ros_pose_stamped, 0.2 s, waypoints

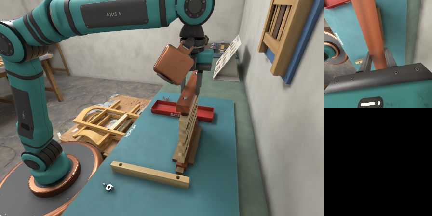R 799 148 1044, 0 0 -100, 100 4 0, 35. Camera 889 -302 1270, -33 78 -54, 93 36 -4
pose: {position: {x: 0.7994, y: 0.1478, z: 1.0442}, orientation: {x: 0.693, y: 0.721, z: 0.000, w: 0.001}}
gripper: {position: 0.0352}

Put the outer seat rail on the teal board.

pose: {position: {x: 0.7955, y: 0.1483, z: 1.0888}, orientation: {x: 0.689, y: 0.725, z: 0.000, w: 0.001}}
gripper: {position: 0.0000}
